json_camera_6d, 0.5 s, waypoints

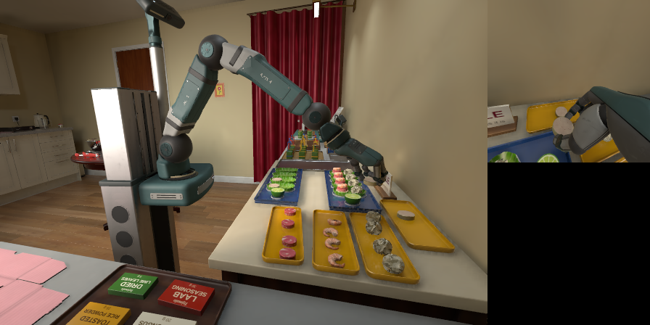R 358 48 674, 40 77 50, 57 22 -80, 20, tips 16 21 124, 15 70 125, 6 43 69. Base. Camera 314, -4 -97 -23
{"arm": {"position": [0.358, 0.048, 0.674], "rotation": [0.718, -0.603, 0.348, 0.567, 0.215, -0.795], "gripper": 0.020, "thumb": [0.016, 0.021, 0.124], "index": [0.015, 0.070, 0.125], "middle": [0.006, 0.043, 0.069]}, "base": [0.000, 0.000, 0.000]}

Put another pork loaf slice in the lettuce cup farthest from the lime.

{"arm": {"position": [0.280, 0.001, 0.846], "rotation": [0.638, -0.619, 0.457, 0.719, 0.268, -0.641], "gripper": 0.005, "thumb": [0.016, 0.025, 0.124], "index": [0.016, 0.067, 0.125], "middle": [0.006, 0.043, 0.070]}, "base": [0.000, 0.000, 0.000]}
